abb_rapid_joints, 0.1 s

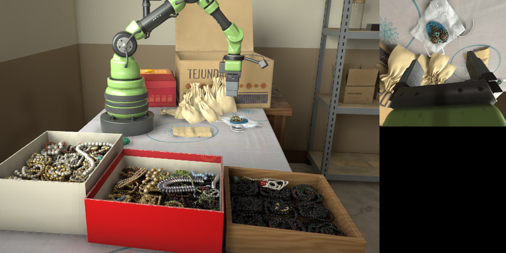R joints -16 48 90 -13 49 8, 348 97 121, 0 0 -100, -9 -100 0, 94. Camera 286 -1134 383, -6 95 -31, 100 7 1
MoveAbsJ [-15.6,47.6,90.1,-12.8,49.0,7.9], vmax, fine, tool0;
g_MoveTo 94.0;

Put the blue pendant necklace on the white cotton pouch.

MoveAbsJ [-15.6,47.1,90.4,-12.9,49.5,7.8], vmax, fine, tool0;
